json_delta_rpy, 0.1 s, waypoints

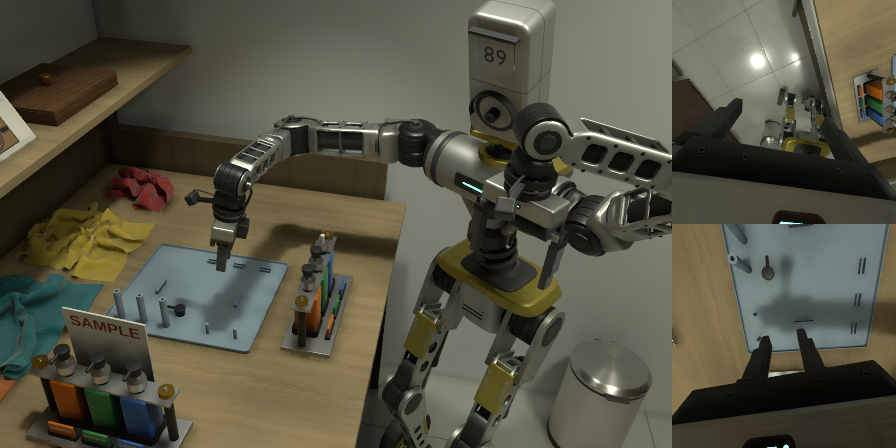R 501 -361 161, 10 -11 -99, -71 -70 0, 36. L 370 236 444, 0 0 -100, 0 -100 0, 110. Base. Camera 1060 587 977, -57 -61 -55, -74 67 4

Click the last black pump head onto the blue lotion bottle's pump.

{"right": {"position": {"x": 59.6, "y": -46.6, "z": -43.8}, "rotation": {"roll": -2.7, "pitch": -3.0, "yaw": 2.9}}, "left": {"position": {"x": 0.1, "y": 0.2, "z": -0.2}}}
